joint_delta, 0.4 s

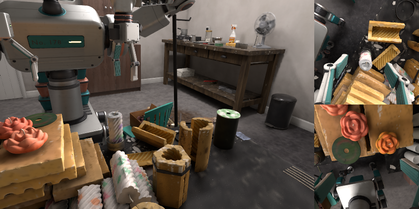R joints 143 37 -93 117 -103 113 -137, 509 -160 916, 0 0 -100, 0 -100 0, 144. L joints -21 136 69 127 148 -97 33, 476 205 902, 1 -1 -100, 94 33 1, 90. Torso joints 114. Camera 1162 -22 1071, -82 44 -38, 46 89 2

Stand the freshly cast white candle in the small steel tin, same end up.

R501500500500500500500501 L509498497498513491498500
